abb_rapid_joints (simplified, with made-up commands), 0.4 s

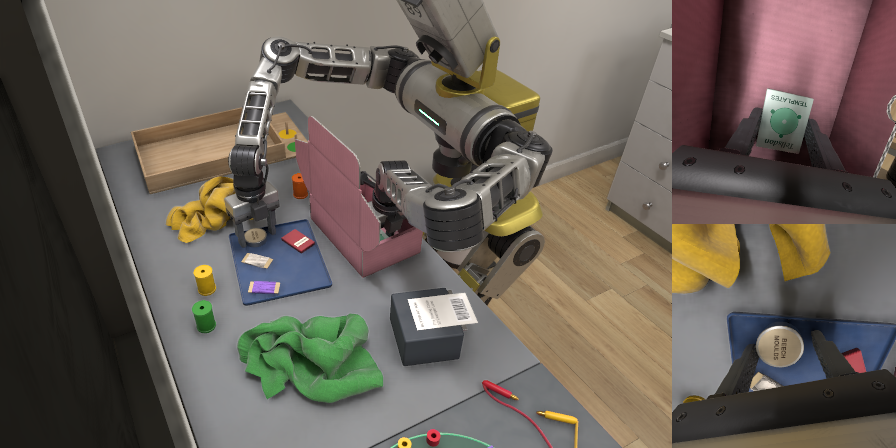R joints 103 20 -120 82 -73 68 -41, 499 -102 18, 0 0 -100, -99 -11 0, 67. L joints 103 30 -114 138 -101 58 22, 257 44 20, 1 -22 -97, -100 -5 0, 53. Torso joints 321. Base. Camera 775 892 897, -33 -69 -64, -89 45 -2
T_ROB_R: MoveAbsJ [103.3,20.5,-119.7,82.1,-73.0,68.1,-41.4], v10, fine, tool0;
T_ROB_R: g_MoveTo 66.7;
T_ROB_L: MoveAbsJ [102.6,29.9,-114.3,137.8,-101.0,57.8,21.8], v10, fine, tool0;
T_ROB_L: g_MoveTo 53.2;
Set_torso [320.7];
Set_base [0.0,0.0,0.0];

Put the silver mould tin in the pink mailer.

T_ROB_R: g_MoveTo 56.5;
T_ROB_L: MoveAbsJ [102.6,30.0,-114.3,137.8,-101.0,57.8,21.8], v10, fine, tool0;
T_ROB_L: g_MoveTo 66.2;
Set_base [-0.1,0.0,0.0];
